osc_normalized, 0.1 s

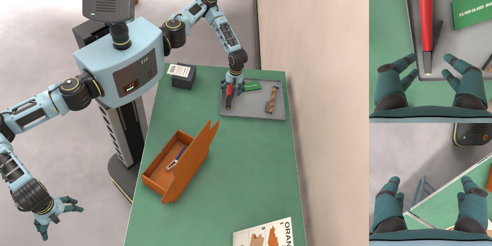R 329 -518 242, 0 0 -100, 0 100 0, 112, tips 19 -66 131, 19 66 131, -19 66 131, -19 -66 131. L 270 437 83, 0 0 -100, 77 64 0, 49, tips 18 32 131, 19 -33 131, -19 -33 131, -19 32 131. Base. Camera 826 -413 1220, -42 39 -82, 69 73 0

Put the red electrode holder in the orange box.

[0.000, 0.000, 0.000, 0.000, 0.000, 0.000, -1.00, 0.000, 0.000, 0.000, 0.000, 0.000, 0.000, 0.000, 0.000, 0.000, 0.000, 0.000, 0.000, -0.001, 0.001, -0.079, 0.000, 0.000, 0.000, 0.24, 0.000, -0.008, 0.003, 0.000, 0.008, 0.000, 0.000, 0.008, 0.000, 0.000, -0.008, 0.000, 0.000, 0.000, 0.000]
